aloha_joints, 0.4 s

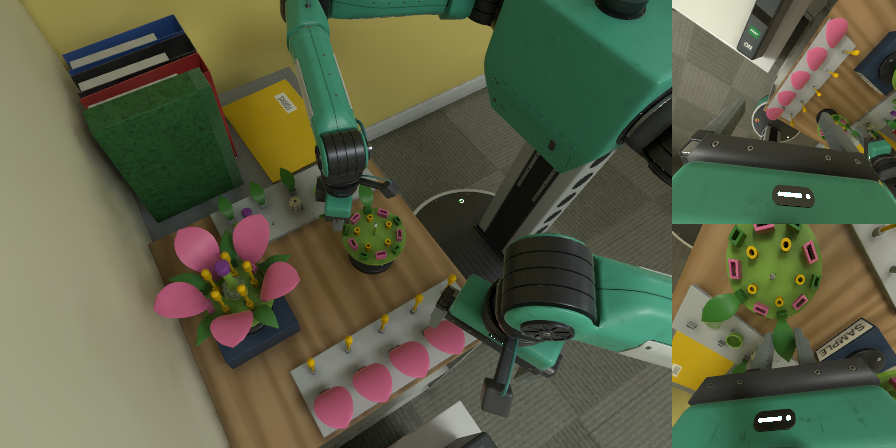R joints 95 23 -98 98 -88 84 -70, 574 -42 951, 3 -1 -100, 58 81 0, 30. L joints 122 52 -104 97 -70 99 -112, 575 319 1158, 0 -1 -100, 42 -91 0, 110. Torso joints 611. Base. Camera 799 349 1716, -24 -43 -87, -87 50 -1
[2.123, 0.916, -1.813, 1.687, -1.217, 1.728, -1.950, 1.00, 1.659, 0.403, -1.708, 1.707, -1.537, 1.462, -1.222, 0.27, 0.611, 0.000, 0.000, 0.000]

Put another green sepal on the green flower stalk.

[2.123, 0.916, -1.813, 1.687, -1.217, 1.728, -1.949, 1.00, 1.646, 0.403, -1.715, 1.702, -1.548, 1.449, -1.225, 0.00, 0.611, 0.000, 0.000, 0.000]
